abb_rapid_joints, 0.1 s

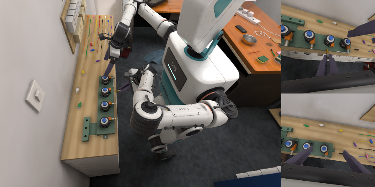R joints 110 63 -100 131 -100 84 -104, 431 -253 965, 37 -5 -93, -13 -99 0, 128. L joints 103 2 -106 120 58 -69 136, 364 -110 897, 45 -30 -84, 4 -93 36, 10. Torso joints 328. Base. Camera 460 404 1617, -23 -53 -82, -96 26 10
T_ROB_R: MoveAbsJ [109.6,63.1,-100.3,130.8,-99.8,84.0,-104.3], vmax, fine, tool0;
T_ROB_R: g_MoveTo 127.8;
T_ROB_L: MoveAbsJ [102.7,1.9,-106.1,120.2,58.5,-69.0,135.7], vmax, fine, tool0;
T_ROB_L: g_MoveTo 9.7;
Set_torso [327.9];
Set_base [0.0,0.0,0.0];

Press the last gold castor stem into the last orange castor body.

T_ROB_L: MoveAbsJ [101.6,-3.5,-111.2,119.0,47.2,-69.0,136.7], vmax, fine, tool0;
T_ROB_L: g_MoveTo 0.0;
Set_base [0.1,0.0,0.0];
